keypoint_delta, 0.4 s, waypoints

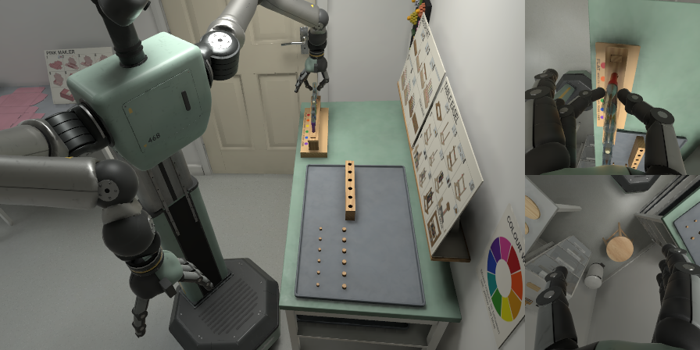R -264 690 362, 0 100 0, 72 0 70, 126, tips 0 -75 145, 23 74 147, 0 74 147, -23 74 147. L 114 935 1446, -6 100 1, 99 6 -14, 16, tips 0 16 144, 23 -79 145, 0 -18 146, -23 -79 145. Base. Camera 1114, -9 70 71, 99 12 0

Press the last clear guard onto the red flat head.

R499500499500501500500500500 L484444495537500503471499497t500519501i500482489m500484500r500483490 B500500500
